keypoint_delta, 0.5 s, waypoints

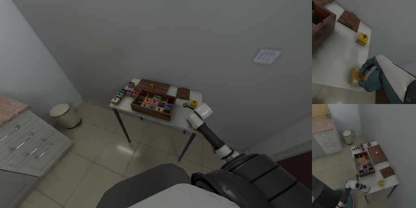R 281 636 417, -6 99 -10, 56 12 82, 21, tips 15 29 124, 24 65 125, 6 66 125, -10 41 66, -22 39 59. Base. Camera 699, 0 74 68, 100 0 0

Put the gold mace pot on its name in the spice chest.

R500502500507501510494498490t500507500i500494500m500492500r500500500l500500500 B500500500
